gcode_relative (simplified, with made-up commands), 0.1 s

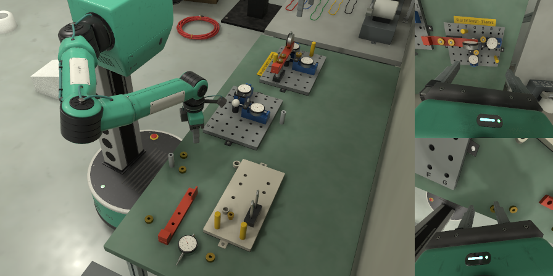R 461 -175 76, 0 0 -100, 69 -72 0, 46. L 551 502 273, 0 0 -100, 0 100 0, 110. Base. Camera 1019 -975 1028, -38 60 -71, 85 53 0

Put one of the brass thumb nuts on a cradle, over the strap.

T1 G91 G1 X-4.1 Y-12.9 Z-5.5 A0.0 B0.0 C1.9 S46.4
T2 G91 G1 X0.0 Y-0.3 Z0.2
